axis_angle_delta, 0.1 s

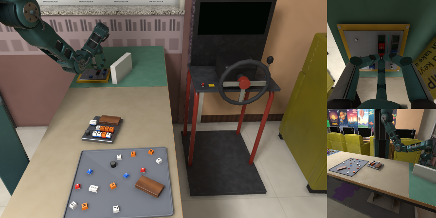R 436 309 854, 0 0 -100, 41 -91 0, 5, tips 0 -14 152, 12 7 152, -5 3 151. Base. Camera -61 -949 1495, 50 64 -58, 79 -62 1

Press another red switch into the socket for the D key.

position: 0.0 0.0 -0.5; rotation: 0.74 -0.67 -0.08 0.3; gripper: 0.0; thumb: 0.0 0.5 -0.2; index: -0.5 -0.3 -0.3; middle: 0.1 0.0 0.0
base: 0.0 0.0 0.0
